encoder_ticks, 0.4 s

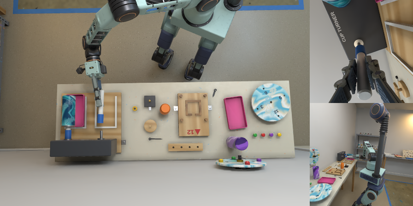R joints 43 61 -9 92 101 90 -59, 600 -244 979, 84 54 -5, -8 3 -100, 19. Torso joints 372. Camera 614 36 2048, -10 -4 -99, -40 92 0
2537,2747,1944,3099,3197,3073,1379,19,372

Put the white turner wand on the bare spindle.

2526,2765,1940,3058,3188,3079,1196,0,372
